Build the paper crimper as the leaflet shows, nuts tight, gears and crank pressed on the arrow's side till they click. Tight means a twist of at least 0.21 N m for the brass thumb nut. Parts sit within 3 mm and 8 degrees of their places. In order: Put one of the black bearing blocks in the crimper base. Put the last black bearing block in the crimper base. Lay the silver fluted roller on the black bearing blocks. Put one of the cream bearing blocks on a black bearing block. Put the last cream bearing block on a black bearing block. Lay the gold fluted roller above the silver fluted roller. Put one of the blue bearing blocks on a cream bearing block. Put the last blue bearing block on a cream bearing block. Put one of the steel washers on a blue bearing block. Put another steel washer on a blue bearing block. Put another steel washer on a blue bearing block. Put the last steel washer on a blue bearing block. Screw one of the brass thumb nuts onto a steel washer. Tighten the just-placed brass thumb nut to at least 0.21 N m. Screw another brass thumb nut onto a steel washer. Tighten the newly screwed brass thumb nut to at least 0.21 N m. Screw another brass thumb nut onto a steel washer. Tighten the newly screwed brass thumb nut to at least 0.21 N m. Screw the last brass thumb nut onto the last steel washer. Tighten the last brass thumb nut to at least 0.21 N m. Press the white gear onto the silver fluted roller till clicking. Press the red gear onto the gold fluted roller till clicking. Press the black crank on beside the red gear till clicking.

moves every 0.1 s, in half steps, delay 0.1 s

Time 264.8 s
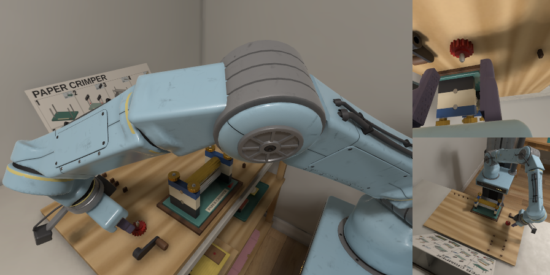C531 R454602327524592532420500559050e516522298

hold
R500500502500500500500
R500500500
hold
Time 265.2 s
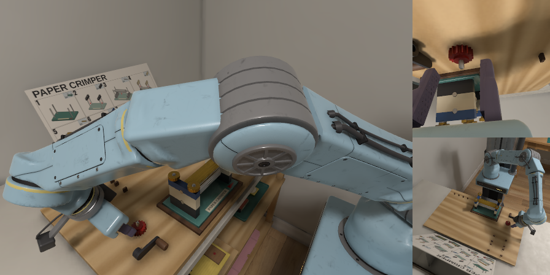C531 R454604327525591534419500559050e514525296

R504498502
R517496511
R533496521
R535506521
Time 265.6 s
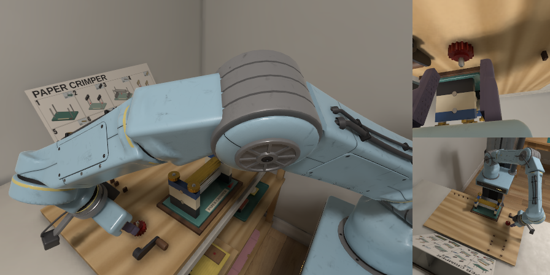C531 R456604329525591534419500559050e515524296

R525524516
R513536509
R506538502
R502530498
